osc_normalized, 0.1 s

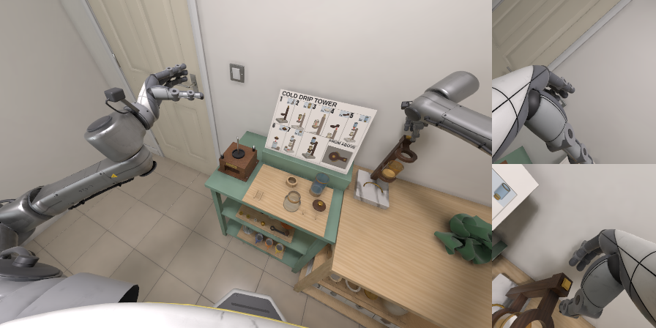R 780 -527 316, -11 -25 -96, 96 -29 -3, 60, tips 12 13 134, 25 89 136, 7 89 136, -11 43 71. L 580 243 543, 64 -77 1, -76 -64 -14, 104, tips 9 10 133, 25 -112 135, 7 -113 135, -11 -113 131. Base. Camera 134 13 749, 65 11 -75, 17 -99 0

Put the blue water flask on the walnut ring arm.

[-0.039, 0.085, 0.015, 0.001, -0.012, 0.083, -0.22, 0.000, 0.000, 0.000, 0.000, 0.000, 0.000, 0.000, 0.000, 0.000, 0.000, 0.000, 0.000, 0.000, 0.000, 0.000, 0.000, 0.000, 0.000, -1.00, 0.000, 0.000, 0.000, 0.000, 0.000, 0.000, 0.000, 0.000, 0.000, 0.000, 0.000, 0.000, 0.000, 0.000, 0.000]
